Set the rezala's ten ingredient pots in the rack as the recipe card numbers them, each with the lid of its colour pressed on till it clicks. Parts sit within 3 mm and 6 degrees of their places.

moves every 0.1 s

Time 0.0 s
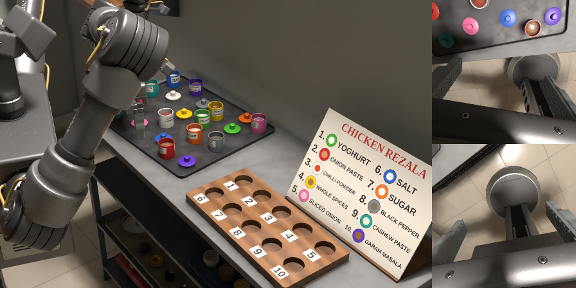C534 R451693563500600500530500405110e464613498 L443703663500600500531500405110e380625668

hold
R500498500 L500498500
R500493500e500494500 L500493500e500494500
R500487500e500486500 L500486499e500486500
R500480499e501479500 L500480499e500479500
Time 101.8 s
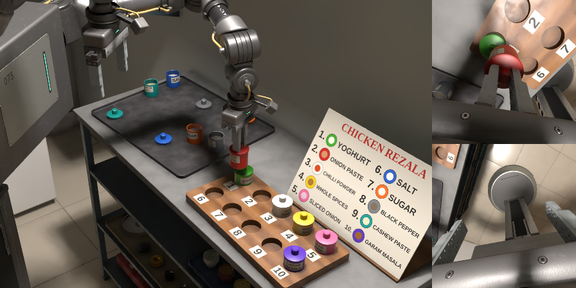C534 R444654540500600500473500404110e420573480 L516737602500600500445500417016e488643650

L542515464
L530523474
L518527485
L507519495
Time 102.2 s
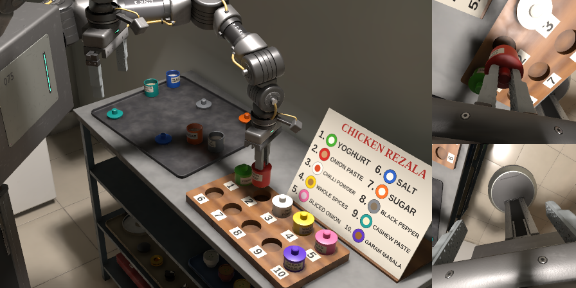C534 R445654540500600500473500404110e420573480 L529744591500600500445500417016e494648633

L502509500
hold
hold
hold
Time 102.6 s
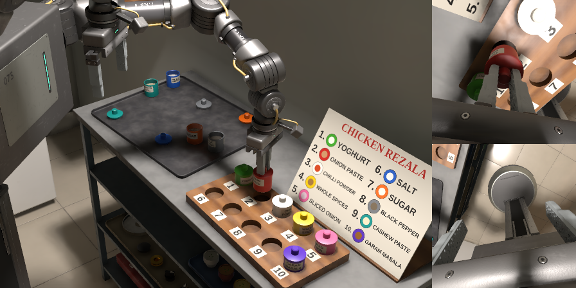C534 R444654541500600500473500404110e420573480 L529746591500600500445500417016e494650632

hold
L499511500
L499522501
L499526501
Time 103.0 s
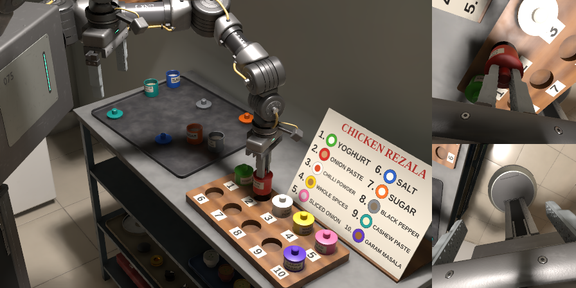C534 R444654540500600500473500404110e420573480 L529750591500600500445500416016e494653632

L500522500
L500517499
L499513500
hold
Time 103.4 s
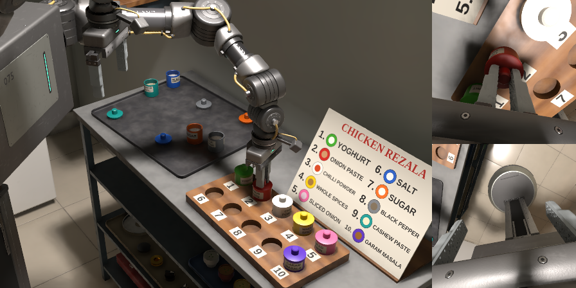C534 R445654540500600500473500404110e420573480 L529758591500600500445500417016e494658630

L499502500
L500501500
hold
hold
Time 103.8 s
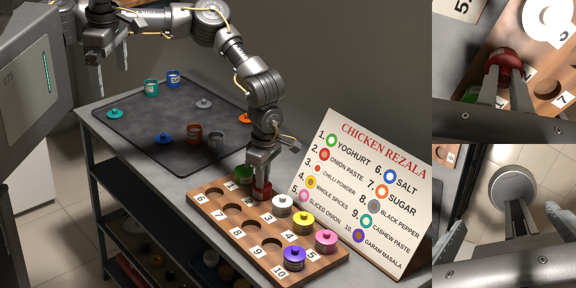C534 R444654541500600500473500404110e420573480 L529758591500600500445500417016e494658630

L500501500500501500518
hold
L500501500500500500500
hold
hold
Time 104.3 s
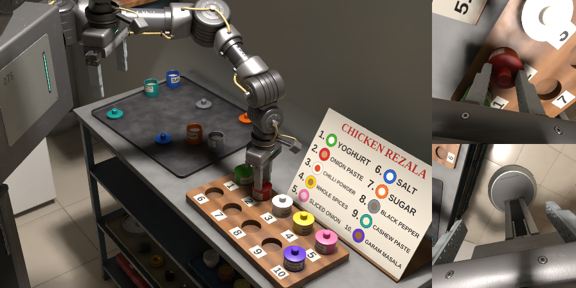C534 R444654541500600500473500404110e420573480 L529758591500600500445500417034e494658630

hold
L499487501
L497472503e499480510
L490463511e497471522
L479467521
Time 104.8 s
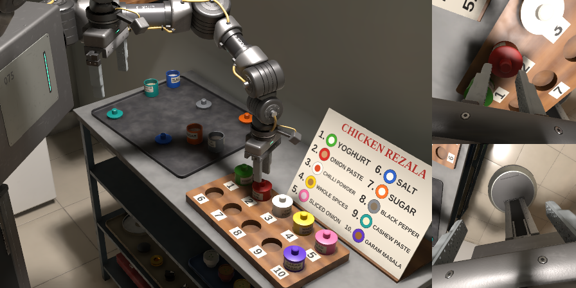C534 R445654540500600500473500404110e420573480 L528750592500600500445500417034e494652634

L469482532
L463496540
L459506544
L459507544
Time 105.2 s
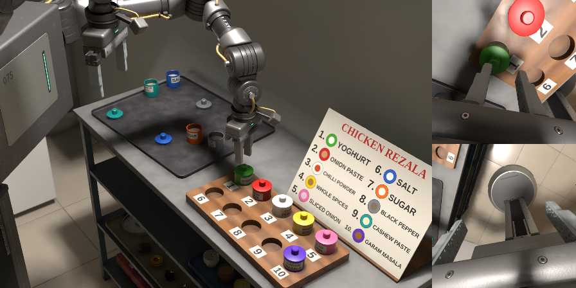C534 R444654541500600500473500404110e420573480 L515746606501600500445501417034e487649653

Re500501500 L459507543e475502547
L458507542e473500545
L458507542e470502543
L459506543
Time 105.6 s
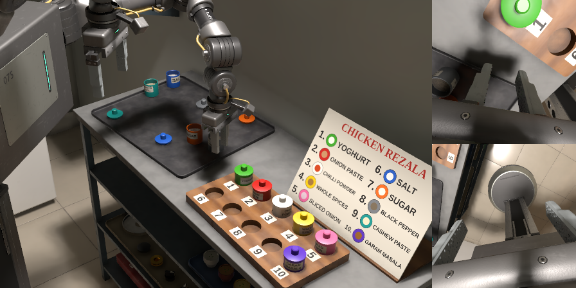C534 R444653540500600500473500404110e420573480 L499749623501600500445500417034e477649671

L459507544
L459507544
L459507543
L459507543
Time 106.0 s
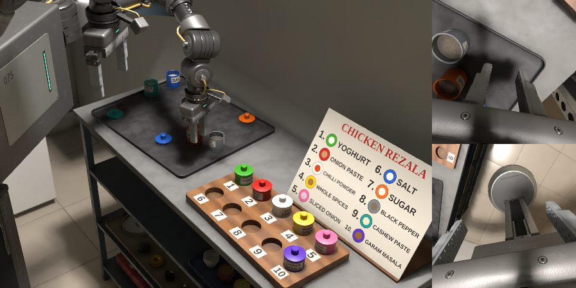C534 R444654541500600500473500404110e420573480 L483752639501600500445500417034e461652687

L458507542
L459507543
L460507543
L460507542
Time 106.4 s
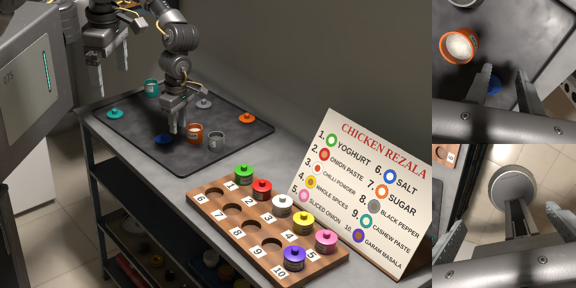C534 R444654541500600500473500404110e420573480 L467755656500600500445500417034e439655701

L466505536
L473504527
L486502515
hold
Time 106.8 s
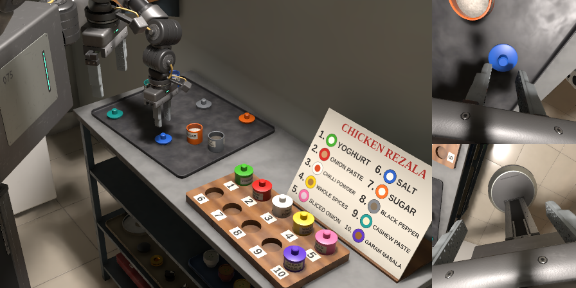C534 R444654541500600500473500404110e420573480 L456756667500600500445500417034e422655706

hold
hold
hold
L499515500
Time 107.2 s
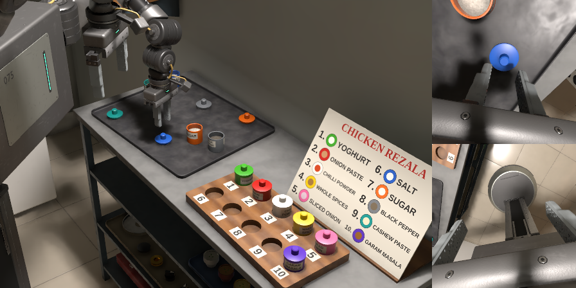C534 R445654541500600500473500404110e420573480 L456756667500600500445500417034e422655706

L499529500
L499534500
L500527500
L500519500
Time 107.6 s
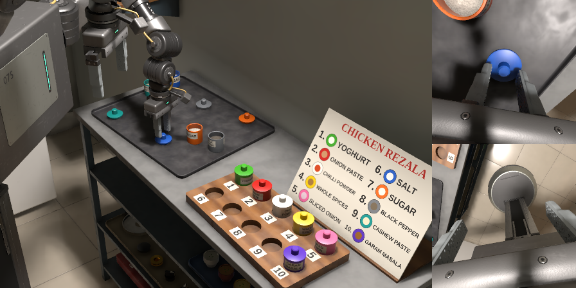C534 R445654541500600500473500404110e420573480 L456767667500600500445500417034e429656704

L499512500
hold
hold
L500500499
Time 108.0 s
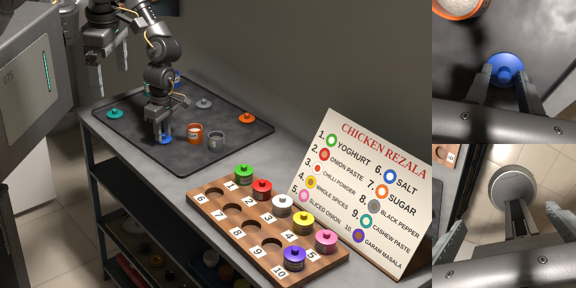C534 R444654541500600500473500404110e420573480 L456770668500600500445500417034e431657704

hold
hold
L500500500500500500466
hold
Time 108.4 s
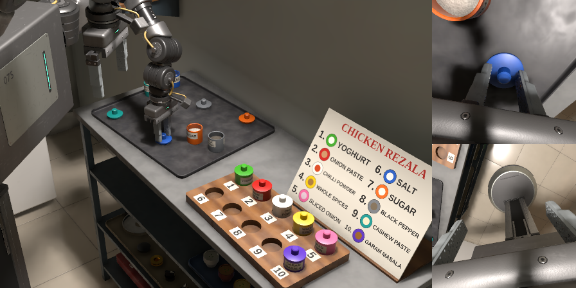C534 R444654541500600500473500404110e420573480 L456771667500600500445500417034e431657704

hold
hold
hold
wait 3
L500487506
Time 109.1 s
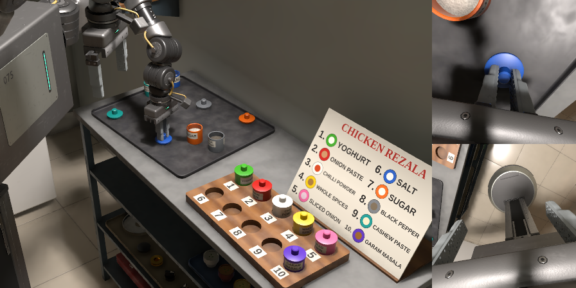C534 R444654541500600500473500404110e420573480 L456771667500600500445500417016e431657703

L501474516
L500468532e458489512
L500471546
L501476556
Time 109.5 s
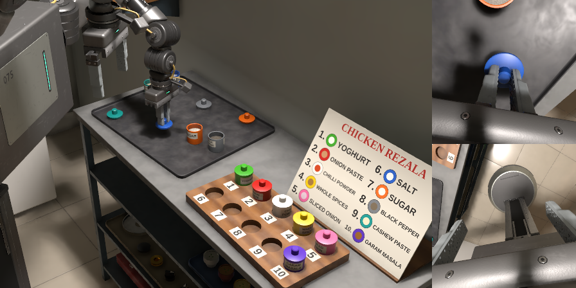C534 R444654540500600500473500404110e420573480 L456760678500600500445500417016e417653707

L502481559
L502485561
L502488561
L502490562
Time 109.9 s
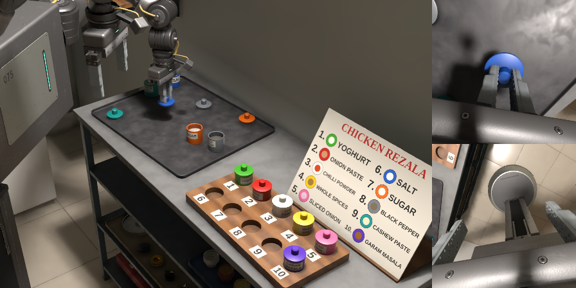C534 R444654541500600500473500404110e420573480 L457754701500600499445500417016e407650708

L502491561
L502492562e503501500
L501494562
L502495562
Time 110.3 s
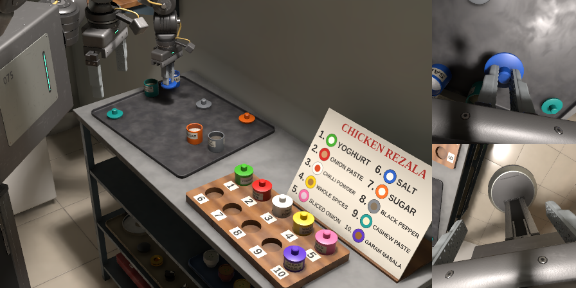C534 R444654541500600500473500404110e420573480 L457751725500600499445499417016e407650708

L502495562
L502495562
L502496560
L502497552
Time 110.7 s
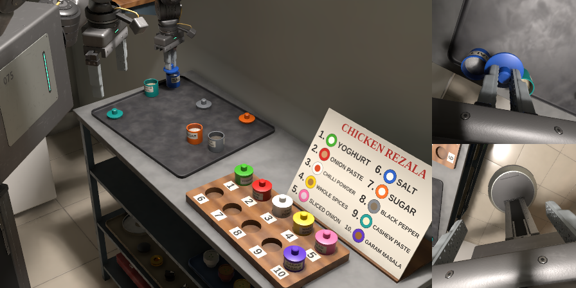C534 R444654541500600500473500404110e420573480 L457749749500600499445499417016e421652707

L502497540
L501498523
hold
hold
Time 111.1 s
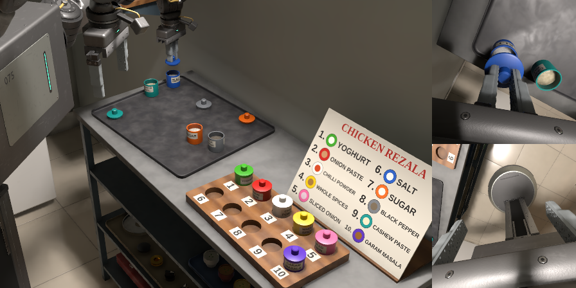C534 R445654541500600500473500404110e420573480 L458749760500600500445500417016e433658703

hold
hold
L500515501
L500529501
